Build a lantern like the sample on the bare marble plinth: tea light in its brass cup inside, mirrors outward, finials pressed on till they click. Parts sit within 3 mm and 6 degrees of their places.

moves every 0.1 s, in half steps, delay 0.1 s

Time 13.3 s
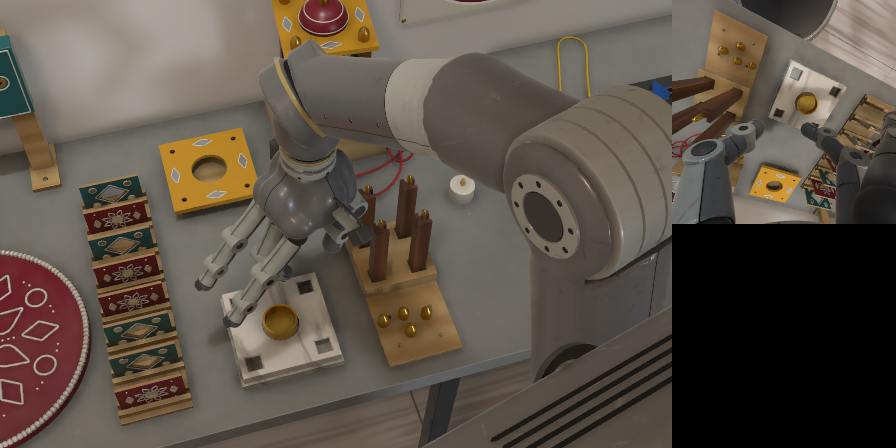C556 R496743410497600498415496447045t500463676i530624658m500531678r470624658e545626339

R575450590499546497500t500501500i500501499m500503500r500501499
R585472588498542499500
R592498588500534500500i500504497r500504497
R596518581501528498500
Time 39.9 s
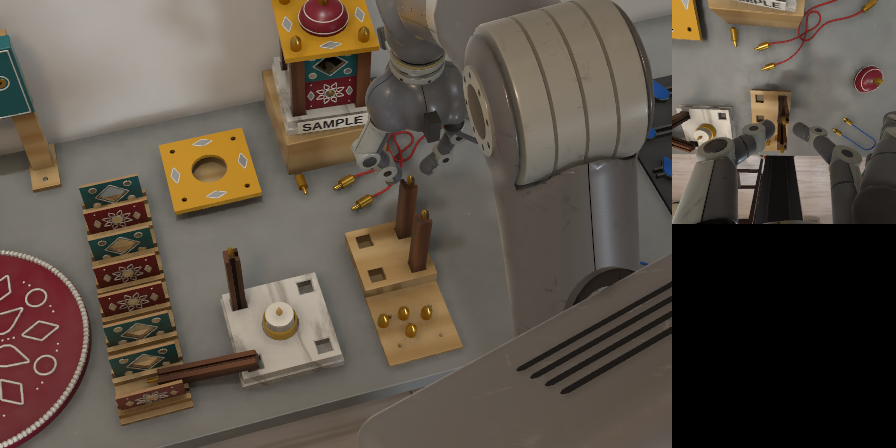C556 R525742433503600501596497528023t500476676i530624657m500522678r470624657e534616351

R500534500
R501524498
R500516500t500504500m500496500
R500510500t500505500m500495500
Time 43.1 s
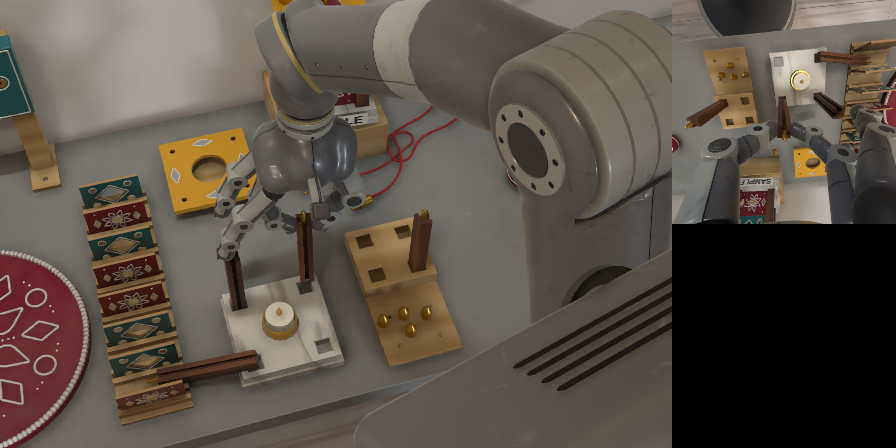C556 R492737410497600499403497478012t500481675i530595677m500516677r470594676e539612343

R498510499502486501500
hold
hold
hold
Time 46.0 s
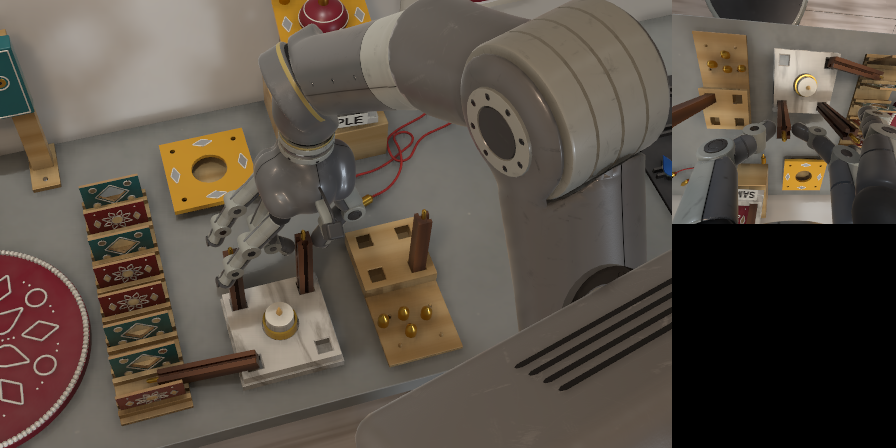C556 R492745410496600499404496471021t500477675i530612667m500521678r470611667e536614346

R498450496498498499500t500499501i500512491r500511492
R492440491495490497500t500497501i500508493m500503501r500509493
R478454474488474493500i500504496
R464476454481454489500t500498500i500503497m500502500
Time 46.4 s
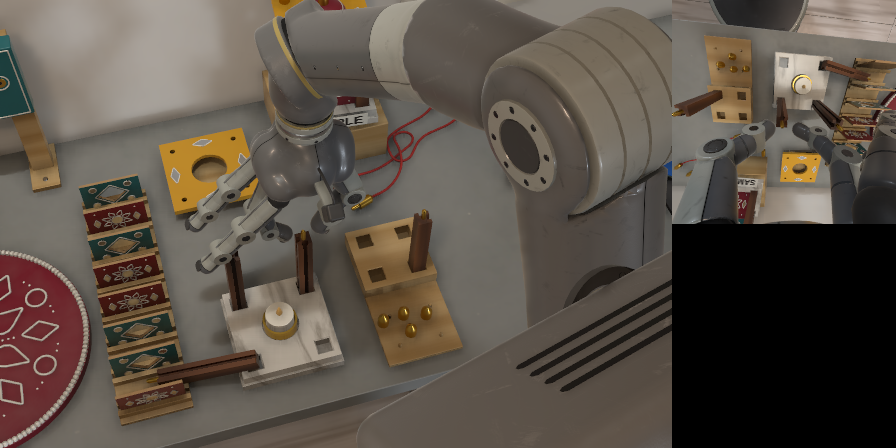C556 R491735408497600496406496465025t500475676i530621660m500523678r470623659e539612342

R447504435473436482500i500503497m500501500r500501499
R435526421471424474500i500503497
R427544419474420469500i500503497
R424554424478420466500i500503497
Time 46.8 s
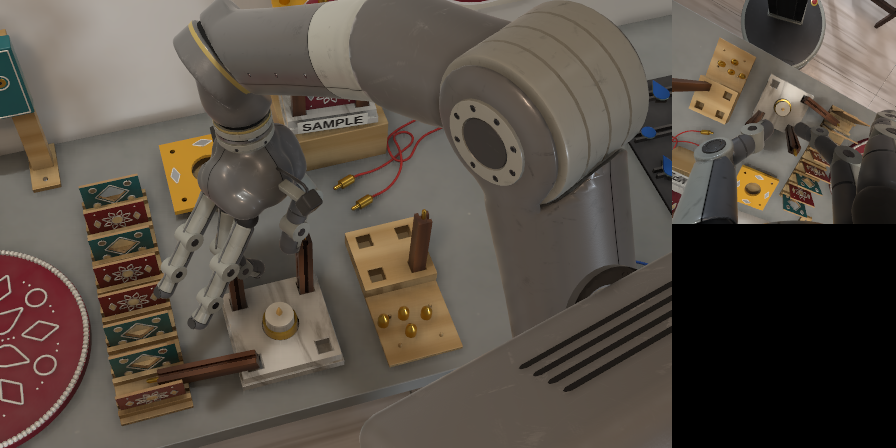C556 R479736393519597482435498424027t500474676i530619662m500524678r470624657e525618351

R426568436482424467500i500503497
R430580453488430468500i500503497
R450582471495440472500i500507494
R470572485500450477500
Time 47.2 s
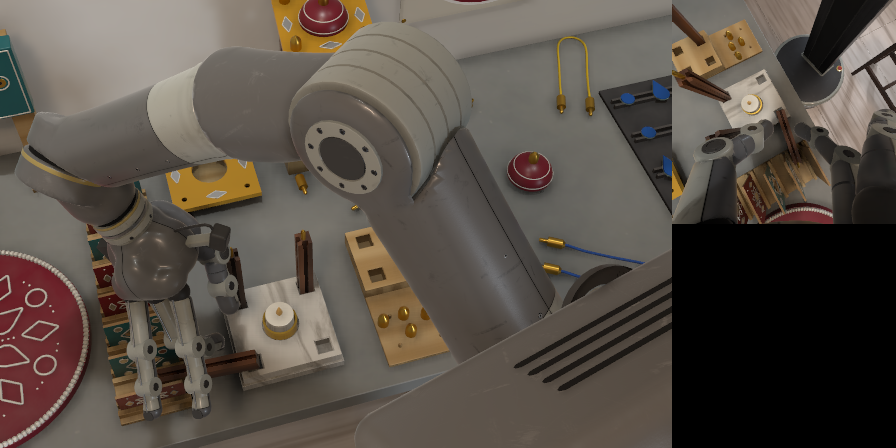C556 R464752381551586491486498401027t500474676i530617663m500524678r470625657e500635357

R487550495502464485500i500508493
R496530500501478491500i500503497
R500514500500490496500
hold
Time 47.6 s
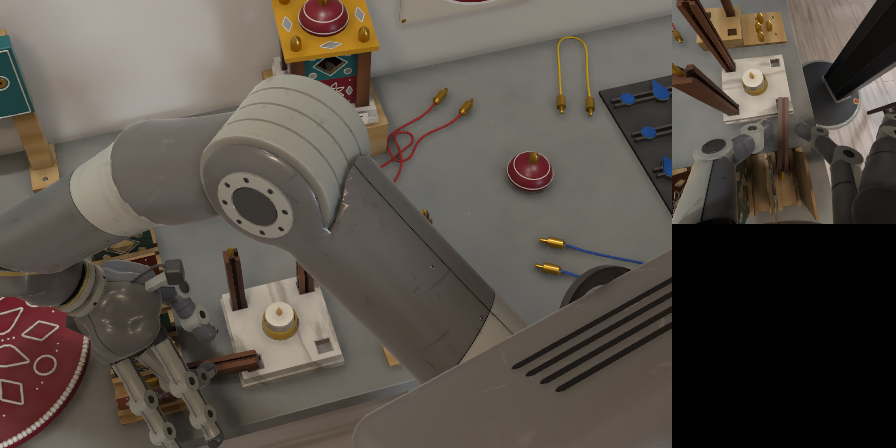C556 R462762380561579504510498400027t500474676i530625657m500524678r470625657e491643356

hold
hold
hold
hold
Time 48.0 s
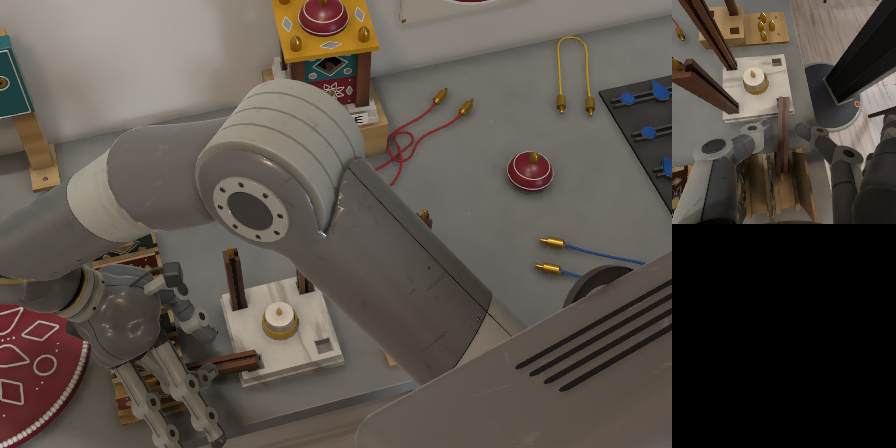C556 R462762380561579505510498401027t500474676i530625657m500524678r470625657e491642356

R502500501
hold
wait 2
R503508499
R503518499
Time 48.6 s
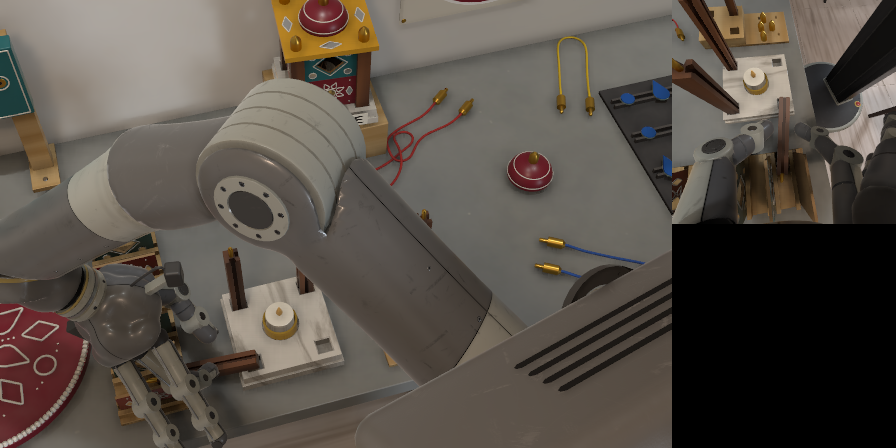C556 R462762380561579505510499400027t500474676i530625657m500524678r470625657e491643356

R501524498
R500524500
R500524500
R500524500e489510498
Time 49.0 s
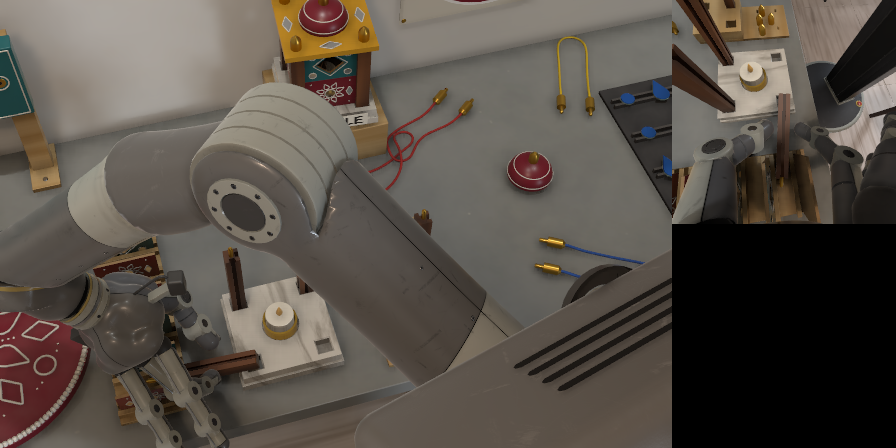C556 R462767380561579505510498400027t500474676i530625657m500524678r470625657e489646358

R500520500
R498514499
R500508500
R500506500
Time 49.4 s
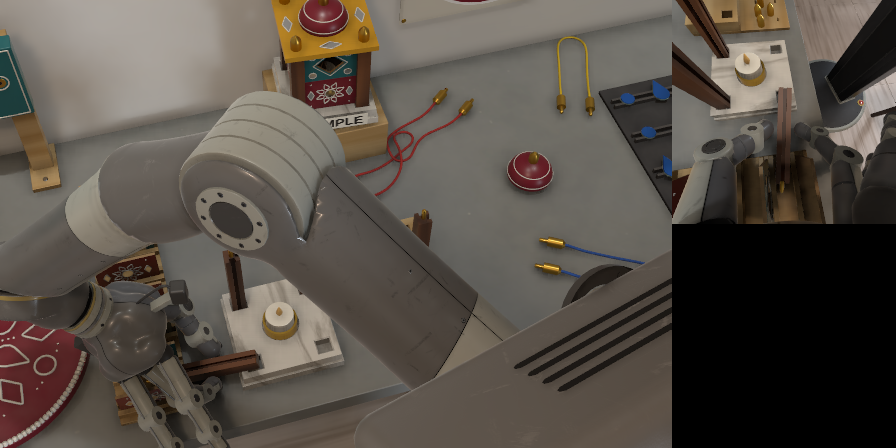C556 R462771380561579505510498400027t500474676i530625657m500524678r470625657e487647357

hold
hold
Rt500504500m500496500
Rt500505500m500495500
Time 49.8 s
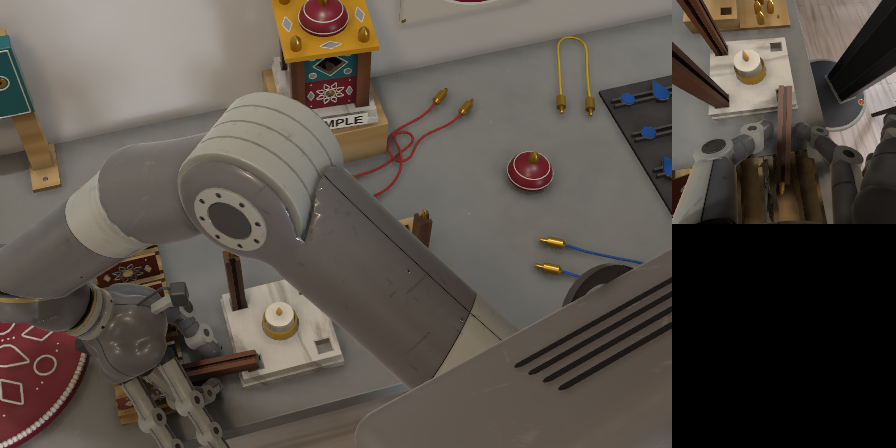C556 R462772380561579505510498400026t500474676i530625657m500524678r470625657e487648358

Rt500505500m500495500
Rt500505500m500495500
Rt500501500m500499500
Rt500506498i500498502m500491497r500498502
Rt500512495i500493506m500481492r500494505
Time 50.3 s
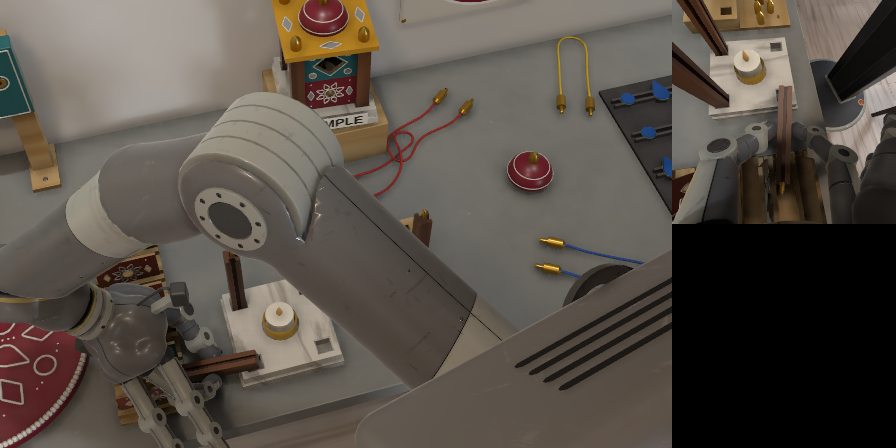C556 R462772380561579505510498400016t500479676i530625657m500519678r470625657e487648358

Rt500518492i500493506m500473487r500493506
Rt500517493i500492506m500475488r500492506
Ri500492506r500492506
Ri500492506m500475488r500492506
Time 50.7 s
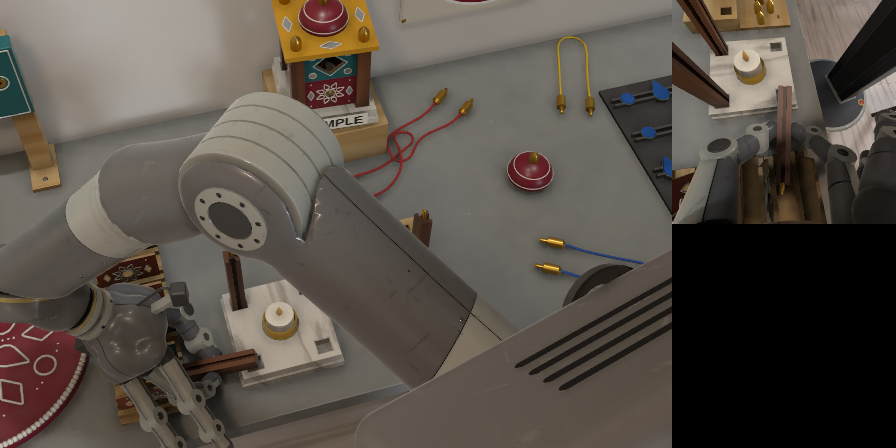C556 R462772380561579505510498400012t500481675i530615665m500516677r470615665e487648358

Ri500492505r500492505
Ri500492505r500492505
R502496501i500492505r500492505
R502482501i500492505r500492505
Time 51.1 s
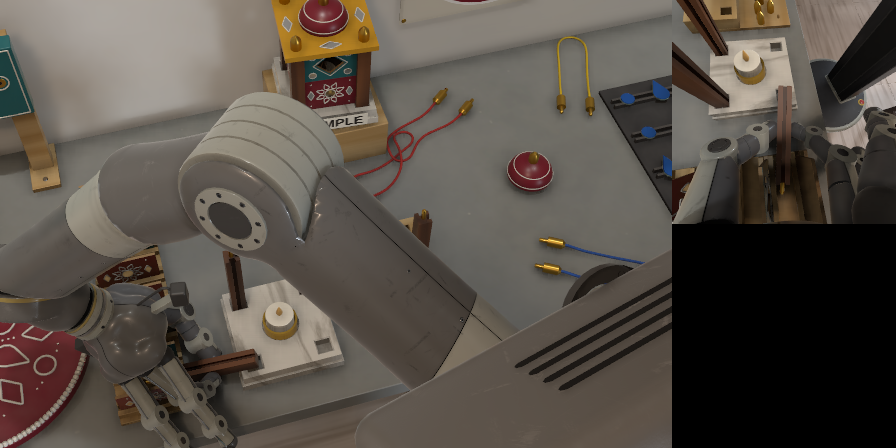C556 R462772380561579505510498400012t500481675i530606670m500516677r470607670e488647357

R500462500i500492504r500493504
R501432498502504501500
R501404498501512503500
R501390494500536512500i500497501r500498500
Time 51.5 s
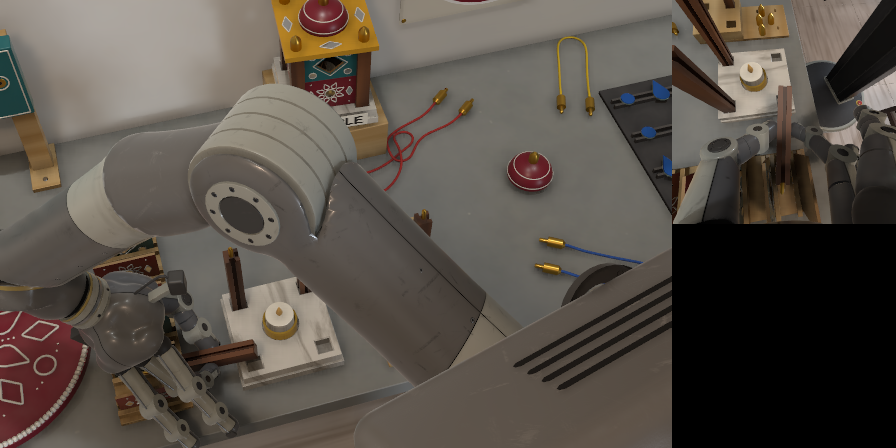C556 R462760380560580504508499400012t500481675i530598675m500516677r470599675e494639355

R503392490501562519500
R506410490504582521500i500498501r500498501
R507430488509596524500r500497501
R510448487514600524500
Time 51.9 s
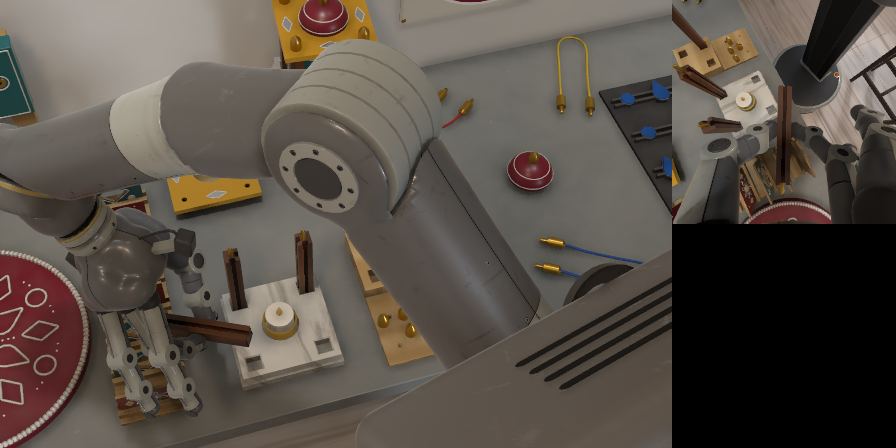C556 R462739377543588480458500409012t500481675i530595676m500516677r470597675e511625352

R511460488518598522500
R510470490521596519500
R509478492524594514500
R509484492523586509500
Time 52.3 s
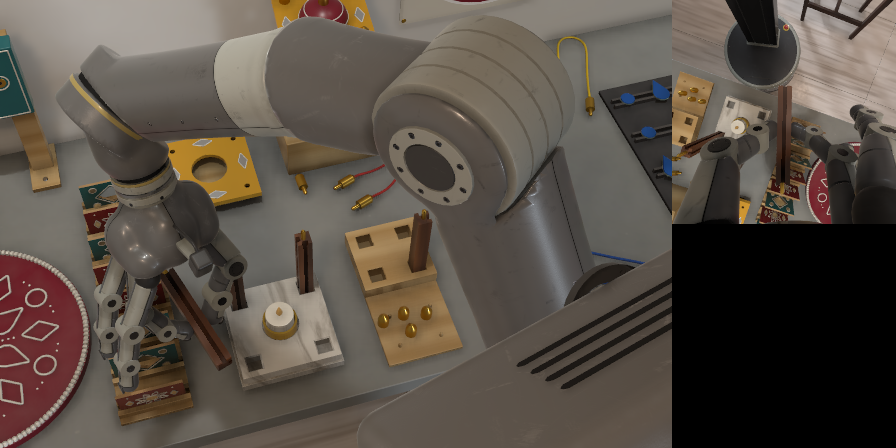C556 R464731374510596475408500462012t500481675i530595676m500516677r470594676e528614341

R508488493520576505500
R505492496521570500500
R506494497520568498500
R506496497519566495500
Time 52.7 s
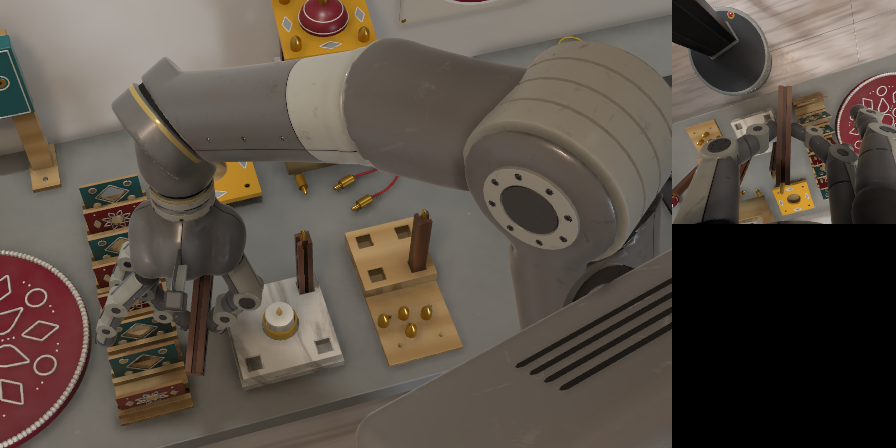C556 R465729373497599490402499520012t500481675i530595676m500516677r470594676e538610331

R505496499518564492500
R504498500518564489500
R504500500516566488500
R505502503515570486500
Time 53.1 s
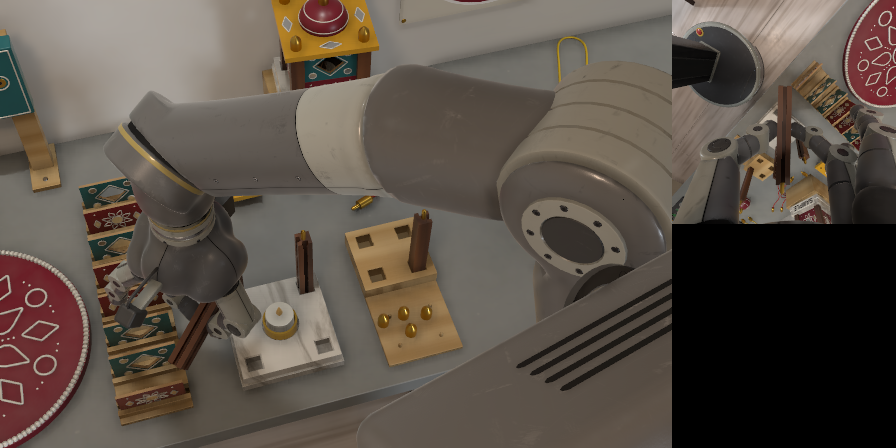C556 R467729374502600504424499565012t500481675i530595676m500516677r470594676e538610328

R506504506514578480500
R507506508511586476500
R507508511508592474500
R510510515504594472500
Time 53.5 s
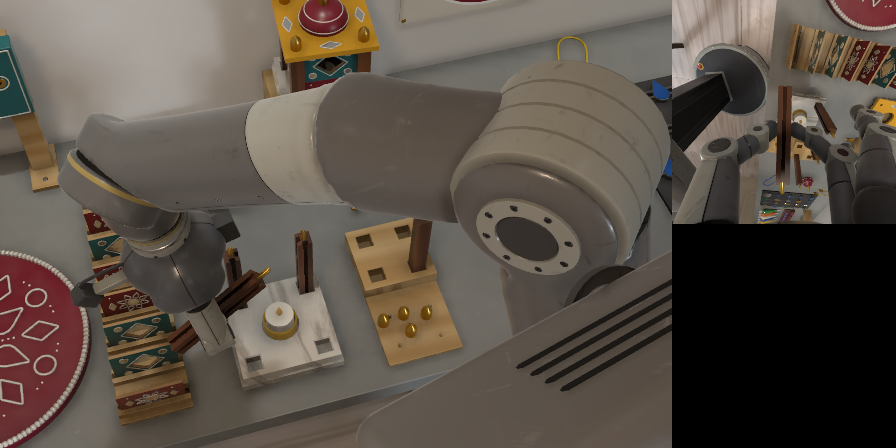C556 R469730375525597504486499599012t500481675i530595676m500516677r470594676e527613333

R512512519498596471500e422538538
R511512520492596470500
R513512521487596474500
R517514523482596478500
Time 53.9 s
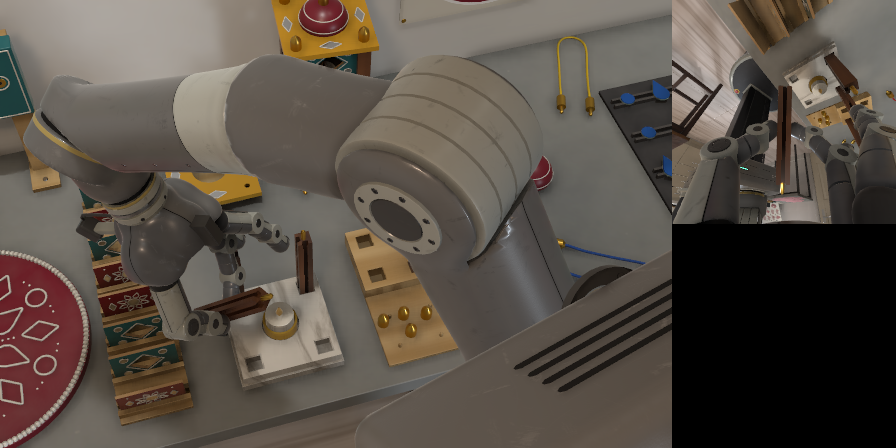C556 R472732379538589475557498582012t500481675i530595676m500516677r470594676e512621343

R521514524477596480500
R519514523474596485500
R520514521473596491500
R522512517471596497500
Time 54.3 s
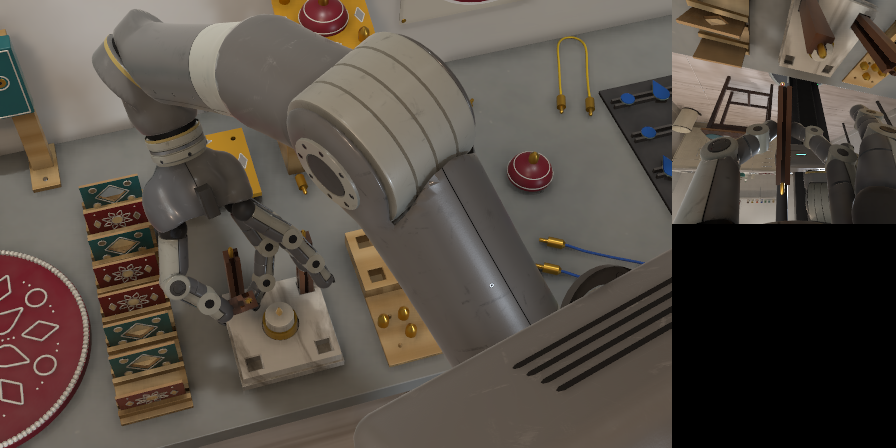C556 R475734383520578441595498530012t500481675i530595676m500516677r470594676e510628356

R523514513471598502500
R520514509473596507500
R517514503477590512500
R514516499480584514500
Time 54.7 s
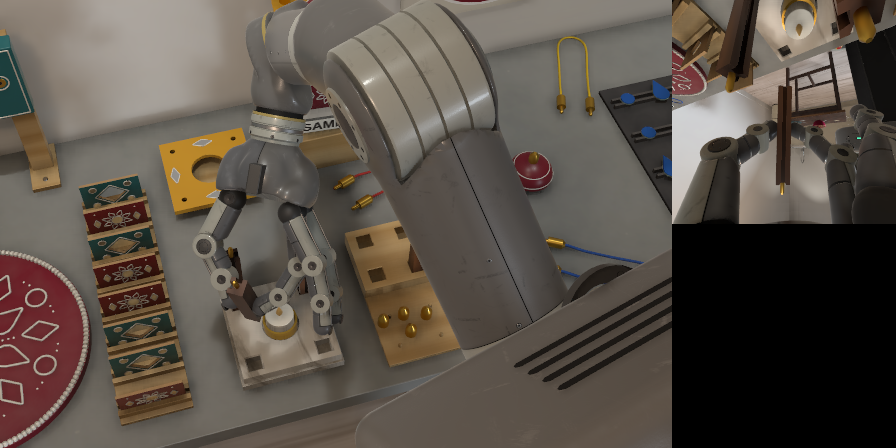C556 R478738385462561430587498451012t500481675i530595676m500516677r470594676e517627363

R513522494484578516500
R510528490487570515500
R507530488492558514500
R504534489496546511500
